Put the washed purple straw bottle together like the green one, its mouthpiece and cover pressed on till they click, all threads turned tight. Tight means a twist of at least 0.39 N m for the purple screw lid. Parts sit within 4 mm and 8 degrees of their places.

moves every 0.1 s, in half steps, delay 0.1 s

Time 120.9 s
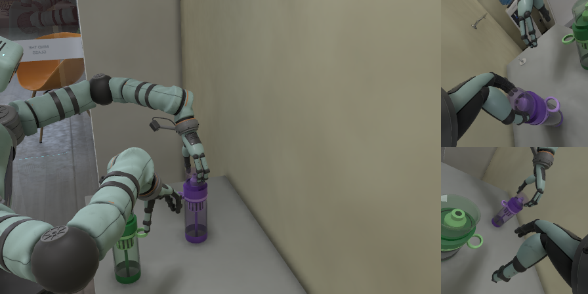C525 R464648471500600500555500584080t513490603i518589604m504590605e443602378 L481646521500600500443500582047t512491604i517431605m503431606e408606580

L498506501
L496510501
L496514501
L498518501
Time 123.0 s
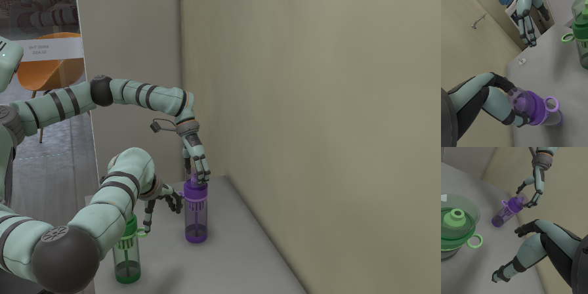C525 R465648471500600500555500584080t513490603i518589604m504590605e443602378 L481647521500600500443500582053t511494604i517429605m503428605e408607580

Lt501509500i500491500m500491500
L496494499t501506500m500493500
L497484499t501503500i500497500m500497500
L498460501t501500500
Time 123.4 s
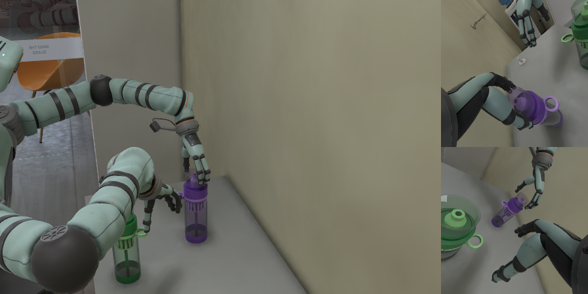C525 R464648471500600500555500584080t513490603i518589604m504590605e443602378 L481646521500600500443500582068t512501604i517420605m503421605e408606580

L492440502
L464434514
L435440525
L417456535
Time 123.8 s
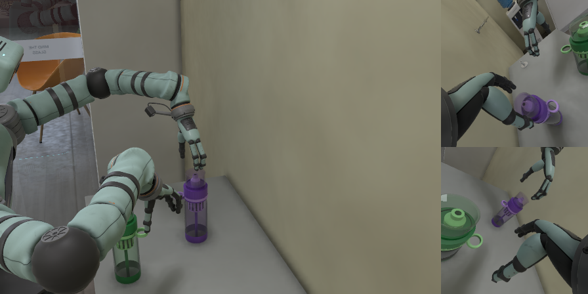C525 R465648471500600500554500584080t513490603i518589604m504590605e443602378 L474633524500600500443500582068t512501604i517421605m503421605e403599585

L414470538e437478552
L426482532e445484543
L446492522e459492528
L470498510e480500515
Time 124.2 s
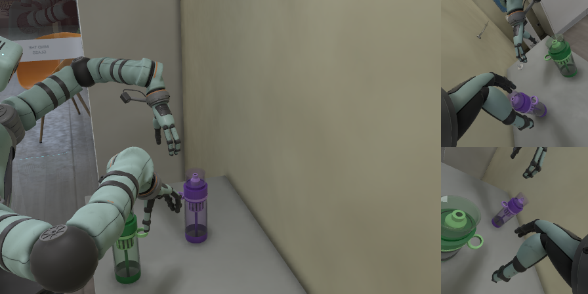C525 R464648471500600500555500584080t513490603i518589604m504590605e443602378 L459629530501600500443500582068t512501604i517421605m503421605e390595594

hold
hold
hold
L498496501500498500500
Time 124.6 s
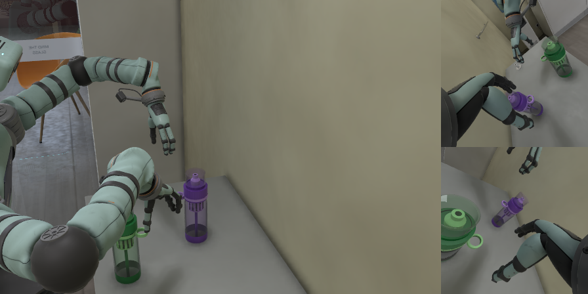C525 R464648471500600500555500584080t513490603i518589604m504590605e443602378 L458629531500600500443500582068t512501604i517421605m503421605e389595595

hold
hold
hold
hold
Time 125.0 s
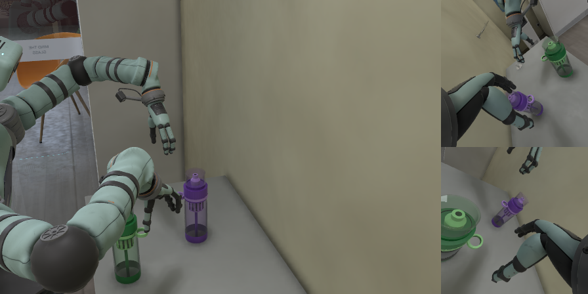C525 R464648471500600500555500584080t513490603i518589604m504590605e443602378 L458629531500600500442500582068t512501604i517421605m503421605e389595595

hold
hold
hold
hold
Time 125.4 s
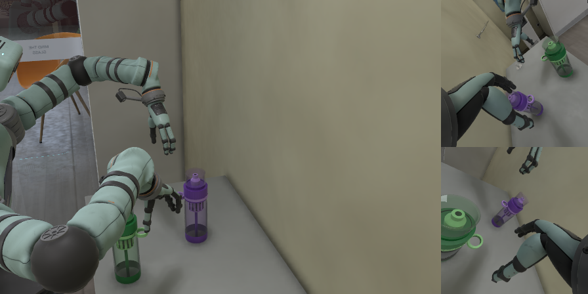C525 R464648471500600500555500584080t513490603i518589604m504590605e443602378 L458629531500600500442500582068t512501604i517421605m503421605e389595595

hold
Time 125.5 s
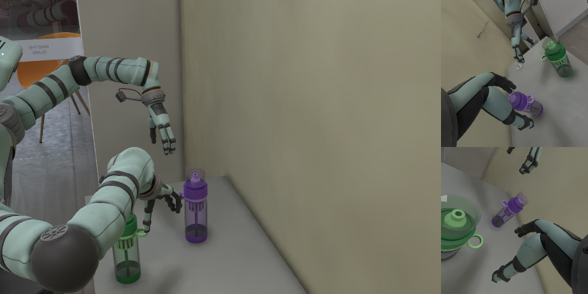C525 R464648471500600500555500584080t513490603i518589604m504590605e443602378 L458629531500600500442500582068t512501604i517421605m503421605e389595595

hold
hold
hold
hold
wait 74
done
